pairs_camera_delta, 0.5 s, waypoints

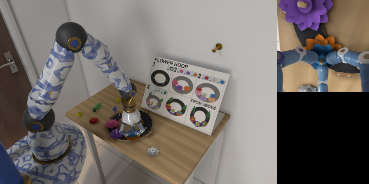R -26 200 1052, 7 83 56, 86 -33 38, 14, tips 0 -18 132, 12 8 132, -12 7 132. Base. Camera 777, -8 -83 -56

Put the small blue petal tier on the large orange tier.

position x=+0 y=+3 z=+2 rotation rx=+0.0 ry=+0.0 rz=-0.1 grip=+7 thumb thumb_x=+0 thumb_y=-4 thumb_z=+0 index index_x=+3 index_y=+2 index_z=+0 middle middle_x=-4 middle_y=+2 middle_z=+0
